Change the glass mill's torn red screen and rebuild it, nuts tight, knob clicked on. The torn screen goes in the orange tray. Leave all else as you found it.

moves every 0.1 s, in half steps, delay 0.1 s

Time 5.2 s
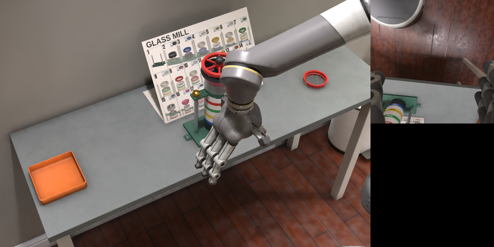C547 R527737442500600500415500448152t500408676i530590678m500590678r470590678e615622439

hold
E497510
E490535
E481565
E475583
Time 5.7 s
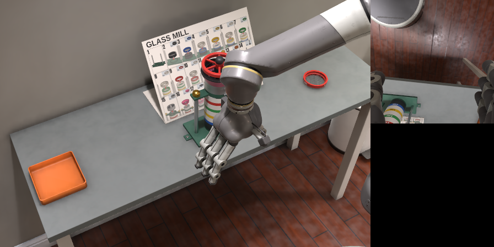C547 R527737442500600500415500448152t500408676i530590678m500590678r470590678e615622439

E476581
E483557
hold
hold
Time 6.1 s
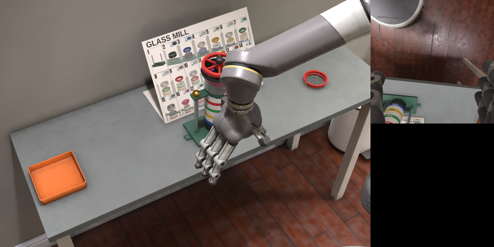C547 R527737442500600500415500448152t500408676i530590678m500590678r470590678e615622439

hold
hold
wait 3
Ri500504498r500504498
Ri500515493r500515493
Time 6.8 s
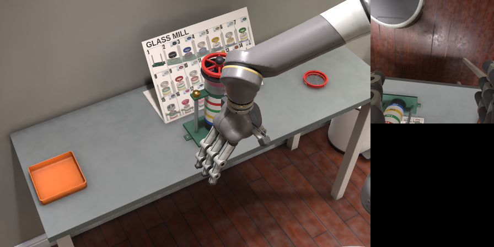C547 R527737442500600500415500448152t500408676i530590678m500590678r470590678e615622439

Ri500524487r500524487
Ri500528483r500528483
Ri500522484r500522484
Ri500512490r500512490
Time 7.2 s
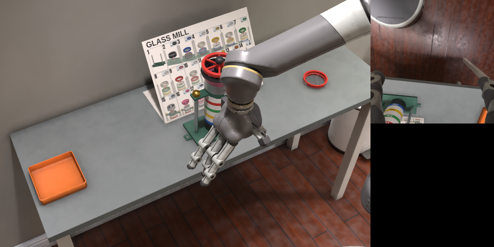C547 R527737442500600500415500448152t500407676i530617664m500590678r470617664e615622439

hold
Ri500505496r500505496
Rt500503500i500504496m500498500r500504496
R502500504500506500500t500511500m500489500
R506500509500514500500t500512500m500488500
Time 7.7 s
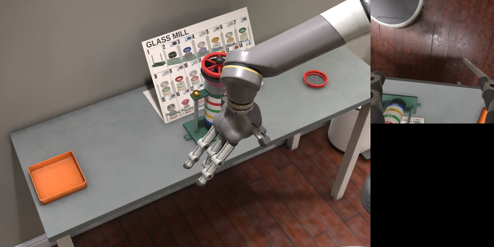C547 R527737442500600500414500448152t500409676i530623658m500589678r470623658e615622439

R510500520500530500500t500511499i500501499m500489499r500501499
R516500532502546501500t500508499m500490499
R521500541503560500500t500507500m500489500
R526500548503572500500t500506500m500488500
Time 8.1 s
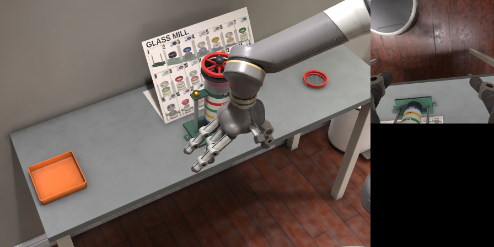C547 R530737448500600501403500474127t500422676i530625657m500573678r470625657e616621439

R525502552502578501500t500507500m500488500
R527502553502578501500t500507500m500488500
R527502553503578500500t500508500m500488500
R525502552501580498500t500508499m500488500
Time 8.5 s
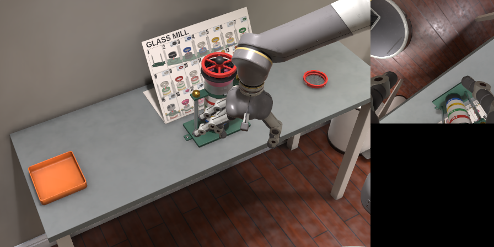C547 R535737460500600502406500534106t500430676i530625657m500559678r470625657e619620438

R525502552501578498500t500509500m500488498
R526502555502578497500t500509500
R527502553502578497500t500509500m500495498
R525504552502578497500t500510500m500497497
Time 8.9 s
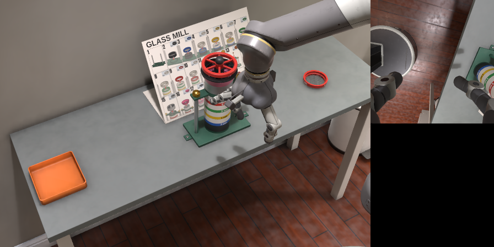C547 R541738472503600502444500583084t500439676i530625657m500546676r470625657e620620439

R527504553501578498500t500510500
R527504553501578498500t500510498
R528504552501578498500t500501500m500496499
R527504551500578497500t500512499i500496504m500481496r500496504
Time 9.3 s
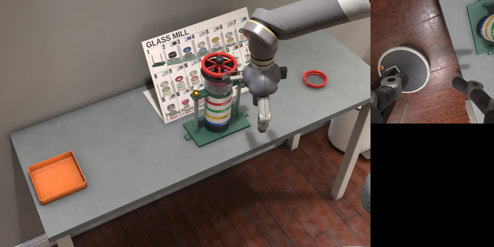C547 R547738483506600500503500600070t500450675i530625657m500543674r470625657e619621441

R527504551500578497500t500504496i500500501m500501500r500500501
R527506553500580497500t500513498i500497503m500489497r500497503
R525504552498578499500t500499497i500501499m500511501r500501499
R527504551498578499500t500498498m500507501
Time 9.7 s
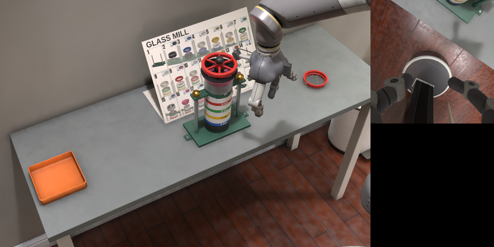C547 R553740495506600495561500579053t500458673i530622659m500534672r470622659e617622445

R528504552500578497500i500503497r500503497
R525504552498578499500
R525504552500578500500i500504497r500504497
R528506552498578499500i500504496r500504496
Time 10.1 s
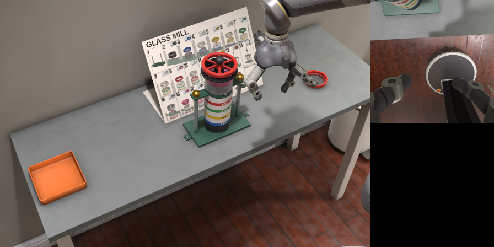C547 R559740506503600491596500529065t500455671i530622660m500543673r470622660e616624448

R527504551498578499500i500503497r500503497
R525504552500578500500i500501499r500501499
R525504552499578502500
R525504552499578502500
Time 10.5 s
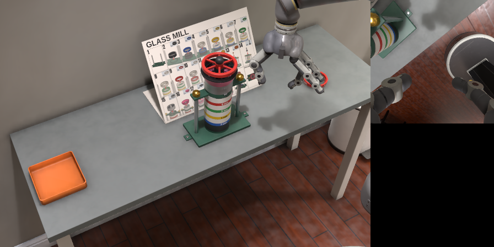C547 R565742518497599490595500468065t500454671i530625656m500543673r470625656e614625452

R525504552499578502500
R527504551499580502500
R527504551499578502500
R524504551502576501500
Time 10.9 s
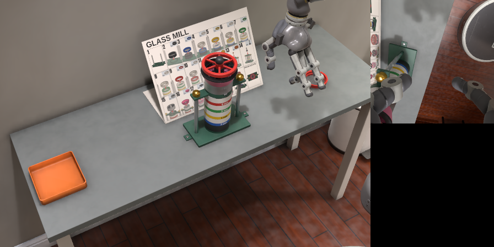C547 R571742530490599492558499419065t500454671i530625657m500543673r470625657e612627455

R522504544502568501500
R518502536500558503500
R515502527502540501500
R509502517500524500500e484508498
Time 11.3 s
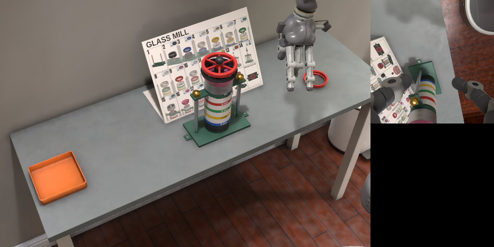C547 R575743539486599498512500401065t500454671i530625657m500543673r470625657e610629456

R504500508500512500500e485506496
hold
hold
hold
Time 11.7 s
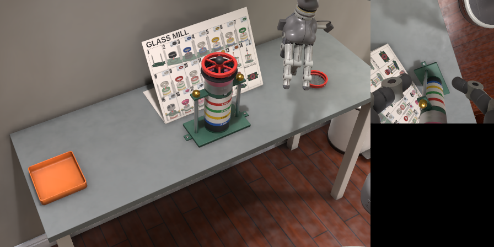C547 R576743541486599499504500400065t500454671i530625657m500543673r470625657e608630456

hold
R502500501
B500500502
R504500501 B500500504
R504500501500502500500 B500500506
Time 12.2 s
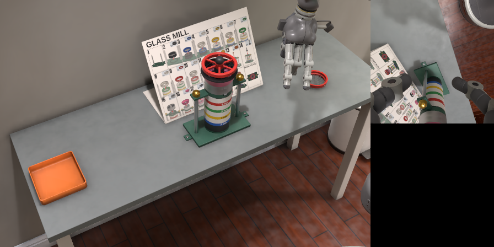C547 R576743541486599499505500400065t500454671i530625657m500543673r470625657e608630456

R506500505 B500500508
R509500507500502500500 B500500509
R514500508500502500500 B500500510
R515500510500504500500 B500500512
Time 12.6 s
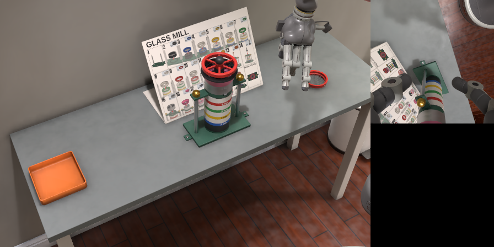C547 R574743540486599499506500400065t500454671i530625657m500543673r470625657e607630456

R517500511500504500500 B500500514
R521500512500504500500 B500500515
R524500515500506500500 B500500516
R527500518500506500500 B500500517
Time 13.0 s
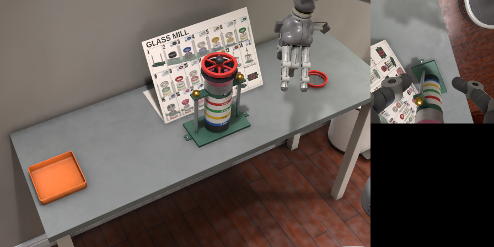C547 R573743539486599499507500400065t500454671i530625657m500543673r470625657e606630455

R528500520500506500500 B500500518
R531500520500508500500 B500500519
R533500520500508500500 B500500520
R534500522500506500500 B500500521
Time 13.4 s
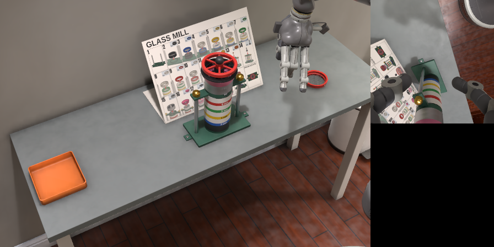C547 R572743539486599499507500400065t500454671i530625657m500543673r470625657e604631454

R535500524501508499500 B500500522
R536498523501508499500 B500500522
R539498524500508500500 B500500523
R540500526500510500500 B500500523
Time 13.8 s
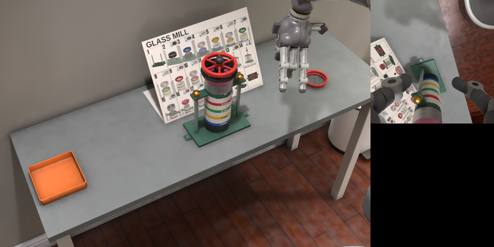C547 R571743538486599499508500400065t500454671i530625657m500543673r470625657e603631453

R539500527500510500500 B500500524
R540500527500508500500 B500500524
R542500528500508500500 B500500524
R543500530500510500500 B500500523
